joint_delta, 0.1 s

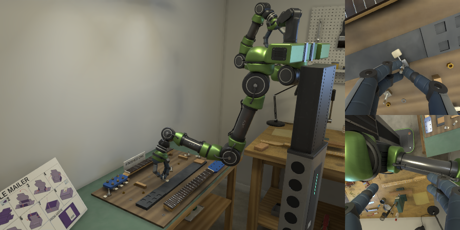R joints 14 93 114 9 104 -9, 221 -273 1647, -17 4 -98, 99 0 -17, 90, tips 0 -54 146, 12 53 147, -12 53 147. L joints 23 8 98 -28 -86 -133, 481 438 944, -8 -8 -99, 27 96 -10, 0, tips 0 8 145, 12 -9 147, -12 -5 145. Torso joints 736. Base. Camera -482 1393 1672, 66 -70 -27, -73 -68 1

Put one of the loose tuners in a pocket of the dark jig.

R499500500500501501501t500500500i500500500m500500500 L617483503582588319500t500496498i500507497m500500500 B500500500
